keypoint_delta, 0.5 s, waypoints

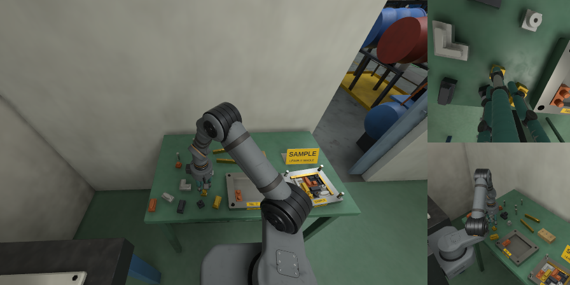R -52 809 455, 2 100 -1, 54 0 84, 36. Base. Camera 1695, 0 72 70, 100 0 0

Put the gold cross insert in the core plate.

R501529499495501502497501501 B500500500
